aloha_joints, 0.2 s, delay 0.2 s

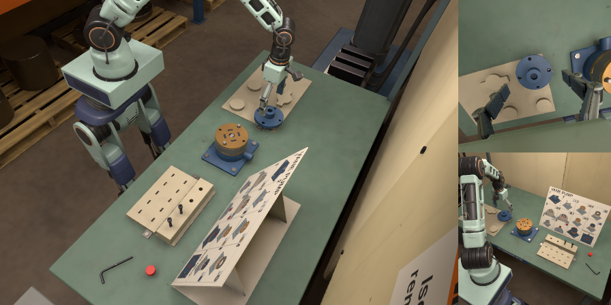R joints -33 42 -8 92 7 46 24, 509 253 96, 0 0 -100, -2 -100 0, 125. Torso joints 440. Base. Camera 809 -616 924, -29 55 -78, 86 51 4
[-0.583, 0.734, -0.132, 1.609, 0.115, 0.804, 0.424, 0.91, 0.440, 0.000, 0.000, 0.000]

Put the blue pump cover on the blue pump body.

[-0.580, 0.754, -0.127, 1.610, 0.118, 0.778, 0.421, 0.91, 0.440, 0.000, 0.000, 0.000]
